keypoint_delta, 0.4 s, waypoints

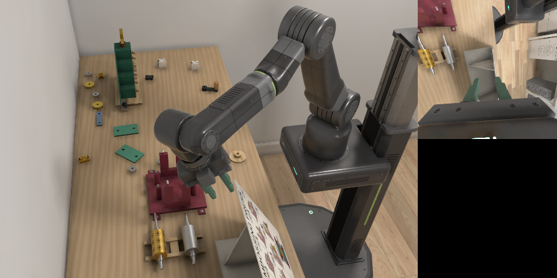R 43 790 697, 43 90 7, 89 -44 10, 36. Base. Camera 1097, 1 67 74, 100 -2 0

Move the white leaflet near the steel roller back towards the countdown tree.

R546523388523494469518487474 B500500500
